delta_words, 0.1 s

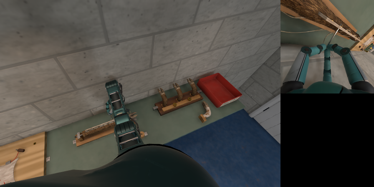R -203 756 401, -49 85 -20, -78 -53 -33, 3, tips 0 -12 153, 7 4 153, -7 4 152. Base. Head 17 54. Camera 860, 0 81 59, 100 0 0

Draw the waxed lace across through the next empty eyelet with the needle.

R right 7 down 3 near 16 tipnear 1 close 3t500504498i497498499m504498498 B500500500
